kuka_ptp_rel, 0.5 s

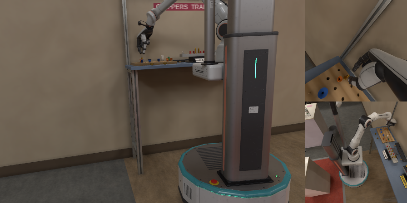R joints -40 29 84 -24 34 13, 630 473 955, 3 1 -100, 87 49 3, 8, tips 31 44 177, 30 88 178, 8 57 91, -14 53 83, -30 53 78. Torso joints 456. Base. Camera -1203 552 934, 97 -7 -21, -9 -100 -5

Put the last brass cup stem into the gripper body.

PTP_REL {A1 0.08, A2 0.74, A3 0.17, A4 0.98, A5 -1.32, A6 -0.30}
GRIP(8.1)
